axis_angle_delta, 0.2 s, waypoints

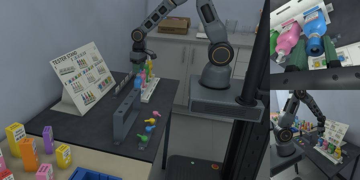R 460 -13 175, -1 0 -100, 32 95 0, 32. Base. Camera 229 1121 609, 19 -88 -44, -97 -22 2

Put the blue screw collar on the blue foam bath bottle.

position: 0.0 0.0 -1.6; rotation: 0.14 -0.94 -0.32 0.1; gripper: 2.3
base: 0.0 0.0 0.0
